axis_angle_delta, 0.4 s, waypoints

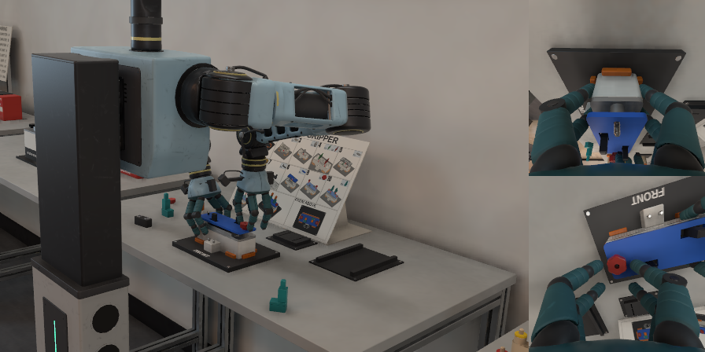R 352 4 917, 0 0 -100, 24 97 0, 35, tips 19 -25 131, 19 25 131, -19 25 131, -19 -25 131. L 333 142 868, 1 -34 -94, 100 1 0, 52, tips 18 34 131, 19 -34 131, -19 -34 131, -19 34 131. Base. Camera -663 -1141 1422, 66 71 -25, 74 -67 4

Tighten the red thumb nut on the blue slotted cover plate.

right position: -0.1 -0.1 0.0; rotation: 0.03 -0.02 -1.00 5.8; gripper: 1.1; thumb: 0.0 0.7 0.0; index: 0.0 -0.8 0.0; middle: 0.0 -0.7 0.0; ring: 0.0 0.8 0.0
left position: 0.0 0.0 0.0; rotation: -0.66 0.73 0.18 0.1; gripper: 3.6; thumb: 0.0 -1.9 -0.3; index: 0.1 3.1 -1.0; middle: 0.1 3.1 -1.0; ring: 0.1 -2.8 -0.8
base: 0.0 0.0 0.0
